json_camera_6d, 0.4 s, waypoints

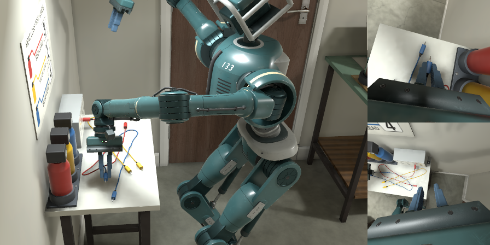R -267 -360 1684, -38 86 34, -44 -49 75, 27. L -250 165 1432, 2 100 6, -99 2 -14, 12. Base. Camera 966, 3 -84 -53
{"right": {"position": [-0.267, -0.360, 1.684], "rotation": [-0.814, -0.131, -0.567, -0.442, -0.494, 0.749], "gripper": 0.027}, "left": {"position": [-0.250, 0.165, 1.432], "rotation": [0.142, 0.057, -0.988, -0.990, 0.025, -0.141], "gripper": 0.012}, "base": [0.000, 0.000, 0.000]}

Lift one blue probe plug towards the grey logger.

{"right": {"position": [-0.267, -0.360, 1.684], "rotation": [-0.814, -0.131, -0.566, -0.442, -0.494, 0.749], "gripper": 0.027}, "left": {"position": [-0.258, 0.079, 1.510], "rotation": [-0.166, 0.057, -0.985, -0.928, -0.347, 0.136], "gripper": 0.000}, "base": [0.000, 0.000, 0.000]}
